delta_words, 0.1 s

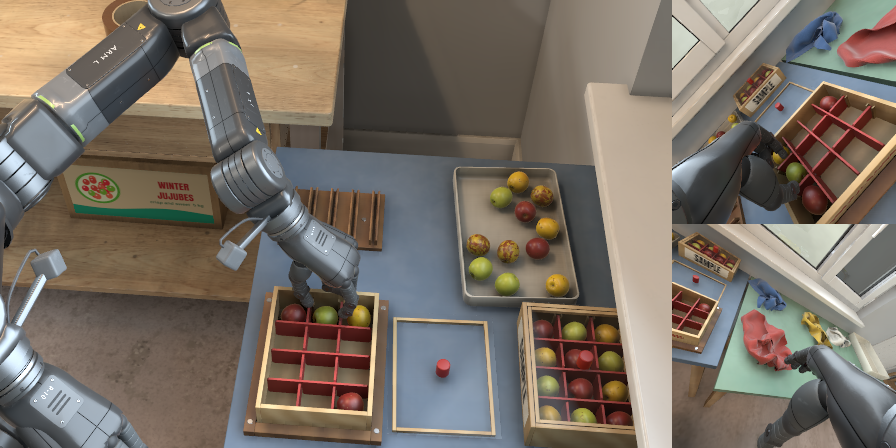R -234 847 421, 0 100 0, 90 0 -45, 96, tips 15 -12 123, 21 106 124, 4 106 125, -13 107 122, -28 104 102. L -9 980 707, 0 100 0, -94 0 34, 21, tips 15 -21 124, 15 -71 126, 6 -44 68, -10 -41 60, -21 -39 55. Camera 1034, 0 76 66, 100 0 0

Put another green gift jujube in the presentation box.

R right 0 L up 1 tipaway 0 open 1t500500500i500500500m500500504r500502503l500500501
